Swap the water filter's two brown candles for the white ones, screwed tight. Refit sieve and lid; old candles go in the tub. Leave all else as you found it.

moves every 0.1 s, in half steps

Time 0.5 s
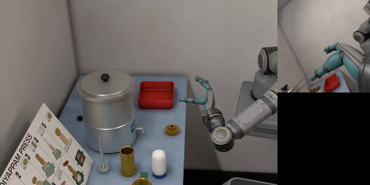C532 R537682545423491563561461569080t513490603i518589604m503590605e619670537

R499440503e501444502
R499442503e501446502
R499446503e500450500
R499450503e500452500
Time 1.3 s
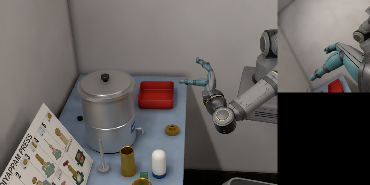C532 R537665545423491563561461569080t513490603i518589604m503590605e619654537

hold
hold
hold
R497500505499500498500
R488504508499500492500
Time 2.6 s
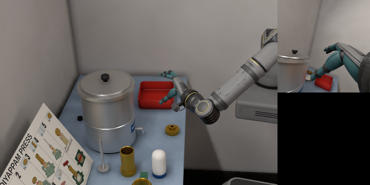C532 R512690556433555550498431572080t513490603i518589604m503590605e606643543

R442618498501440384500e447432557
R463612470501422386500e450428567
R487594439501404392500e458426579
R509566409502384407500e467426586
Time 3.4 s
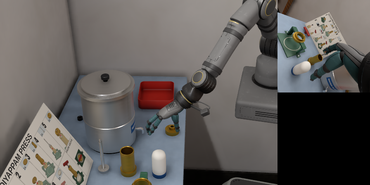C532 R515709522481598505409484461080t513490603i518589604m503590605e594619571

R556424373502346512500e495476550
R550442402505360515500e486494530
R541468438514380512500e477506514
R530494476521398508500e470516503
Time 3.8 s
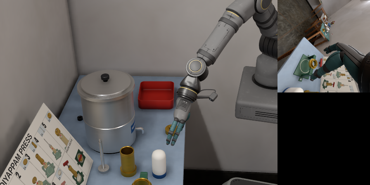C532 R523700505474596491472484405080t513490603i518589604m503590605e592617577

R523514512532414502500e468520498
R513528542541428497500e469524495
R504534564547440495500e469524495
R494534580551452494500e473524494
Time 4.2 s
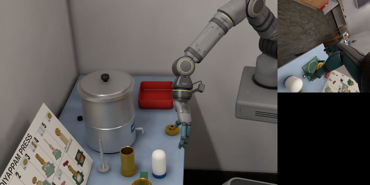C532 R526705513477597506517510402080t513490603i518589604m503590605e586621577

R486528588553462495500e475522495
R481520592551468496500e479522494
R479512591549476497500e482518495
R479506585544482499500e484516497
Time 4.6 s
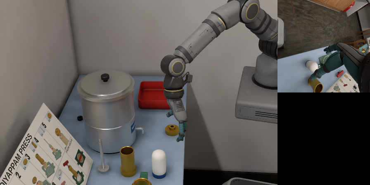C532 R522708530475592532536539415080t513490603i518589604m503590605e582624576

R481502571537488498500e487514498
R485498557529492499500e489512497
R488496542521496500500e493508498
R492496526513498500500e495504497
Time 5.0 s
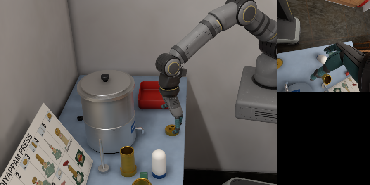C532 R519708540474585546540553425080t513490603i518589604m503590605e580626576

R495498512506498500500e497502499
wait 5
R501498502
hold
hold
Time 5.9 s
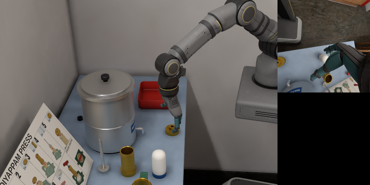C532 R519708541474584548541554427080t513490603i518589604m503590605e580627576

R486508494t500503501i500497501m500497500
R470522486t500509501i500491501m500491500
R450536476t500512501i500489501m500488500
R442544470t500512500i500488500m500488500
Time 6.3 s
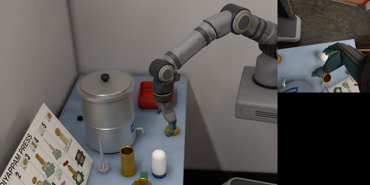C532 R513713538474584548541554427068t513499605i518579606m503580605e576633573

R447540473t500511500i500489500m500488500
R462530481t500502500i500499500m500499500
R478514490t500510500i500494500m500496500
Rt500503500i500499500
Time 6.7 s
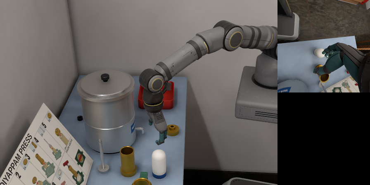C532 R506718534474584548541554427052t513508605i518572606m504574605e570646570

R498500501t500504500i500496500m500495500
Rt500501500i500499500m500499500
Rt501513498i500492499m500496499
Rt500505500i500507500m500507500
Rt500516500i500507500m500516500
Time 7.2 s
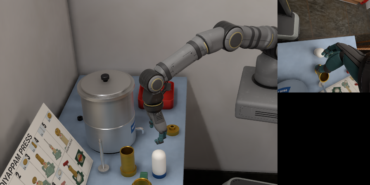C532 R506718534474584548541554427040t513517604i518567605m504570605e570646570

Rt499514501i501516499
Ri501516497m500516498
Ri501516497m500516497
Ri501515495m500516496
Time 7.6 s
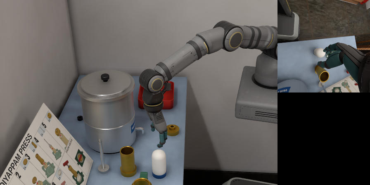C532 R506718534474584548541554427047t512529605i519587604m503591604e570646570

Ri501515494m500514496
Ri501515492m500511496
Ri502514492m500508498
Ri501511492m500506498
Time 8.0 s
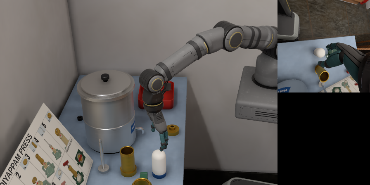C532 R506718534474584548541554427063t512530605i520605596m503607600e570646570

Ri501506495m500505498
Rm500505498
Ri500503498
Rm500503499
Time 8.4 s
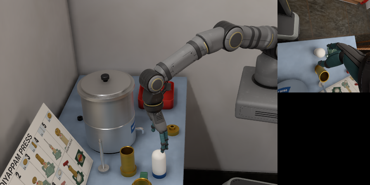C532 R506718534474584548541554427068t512531605i521609593m503613598e570646570

R501502502
R498518501i500500499
R496540499498500501500
R495560497
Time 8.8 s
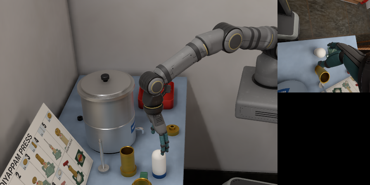C532 R506721534474584547541554427070t512530605i521611591m503615597e569648569

R496570499496502499500
R497572499
R500570500496500499500t500501499i500500501
R500558500t500500499
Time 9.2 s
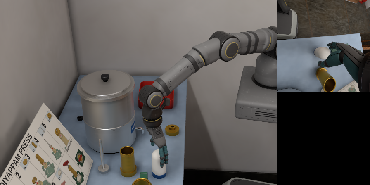C532 R505735533474585546541553425070t512531605i521612590m503615597e567656569

R500544500
R500532500t501501499
R500526500500500500500t501502499
R501516502
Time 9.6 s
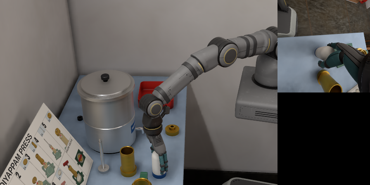C532 R505742533474585545541552425068t513532603i521611591m503615597e566661568

Rt500501500
hold
Rt500499500
Rt500499501
Rt501508498i499495504m500493504
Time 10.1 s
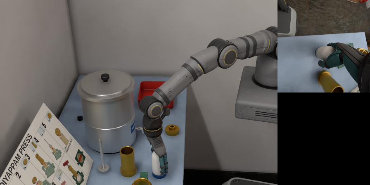C532 R505743533474585545541552425068t513532604i521611591m503615597e566662568

Rt503515495i498490507m500486507
Ri498490507
Rt502513494i498490506m500489504
Rt502515493i498491505m500490503
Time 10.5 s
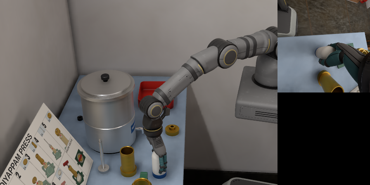C532 R505743533474585545541552425053t515538603i519603597m503603603e566662568

Rt502518491i499491505m501488503
Rt503522489m501485504
Rm501484504
Rt501523488i499493504m502484504
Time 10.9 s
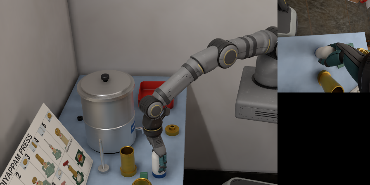C532 R505743533474585545541552425051t516538603i519603598m503601603e566662569

hold
hold
R501478502
R501458510
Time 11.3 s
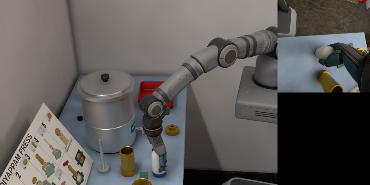C532 R505741533474585545541552425052t514537603i519603597m503601603e566661569

R507442535
R513438565
R519440599497498499500
R522444621
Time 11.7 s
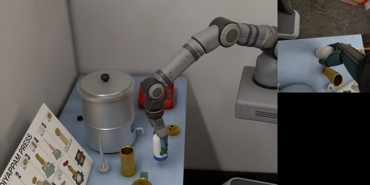C532 R507731546474586545542552425052t514537603i519603597m503601603e568645575

R524452633
R521460636500498500500e527426563
R514474641500496500500e522446560
R504486644497496499500e513466561
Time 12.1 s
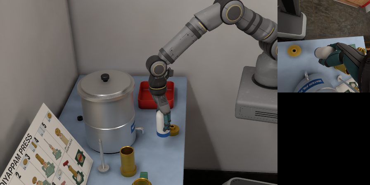C532 R511724572473586544543551426052t514537603i519603597m504601603e573630587

R492502645
R485516642497498499500
R477530638
R470538634500498500500
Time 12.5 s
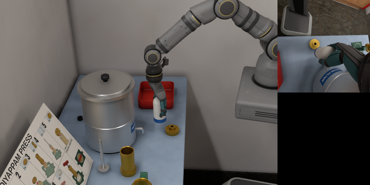C532 R507728598473587542544550425052t514537603i519603597m504601603e571629599

R467540626500498500500
R469538613
R478530587498498501500
R485520559
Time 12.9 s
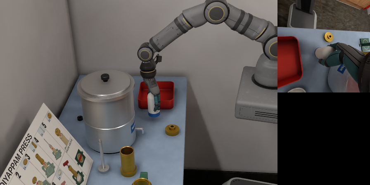C532 R502735617472587541545549426052t514537603i519603598m504601603e566638608

R493510530
R497502511
hold
hold
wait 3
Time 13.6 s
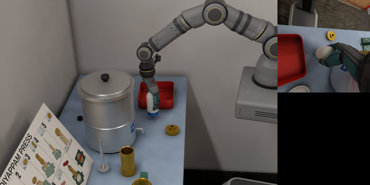C532 R501736620472587541545550426052t514537603i519603598m504601603e565639610

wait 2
R498510501503500501500
R497520499505500503500
R497526499
R497524499
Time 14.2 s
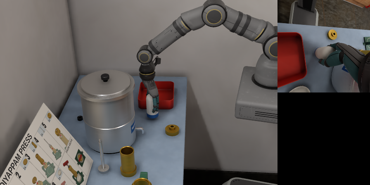C532 R501739619471586543544552427052t514537603i519603598m504601603e564641610

R500522500
R500520500
R500512500
hold
